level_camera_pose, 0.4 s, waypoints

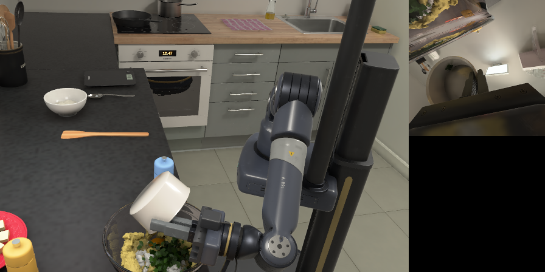R -49 511 539, -98 -9 16, -15 -12 -98, 7. Camera 691, 4 51 86, 100 -8 0
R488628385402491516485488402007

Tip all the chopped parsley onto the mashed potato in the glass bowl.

R487627385402490516485489402000
